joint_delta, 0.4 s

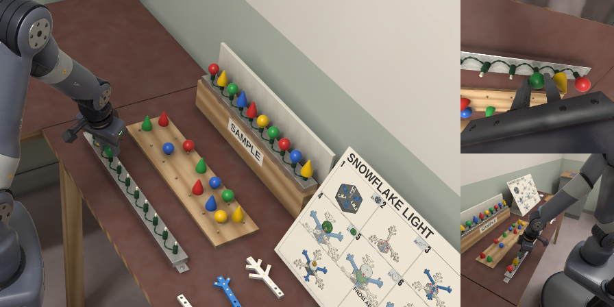R joints -41 29 109 0 24 1, 380 275 863, 24 20 -95, -65 76 0, 26. Torso joints 459. Camera 72 -1093 2113, 31 68 -66, 94 -32 11

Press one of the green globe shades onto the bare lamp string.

R499499495499510502515 T501
